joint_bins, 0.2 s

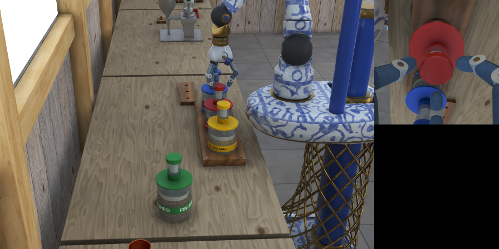R joints -83 -20 -84 140 -28 46 39, 326 -43 1000, 0 0 -100, 95 -32 0, 56, tips 0 -37 146, 31 18 146, -31 18 146. Torso joints 578. Base. Camera 525 1693 1749, -4 -88 -47, -100 4 0

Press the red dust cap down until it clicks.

132 128 134 127 129 131 127 104 128 128 128 128 128 128 128 128 128 128 128 128 128
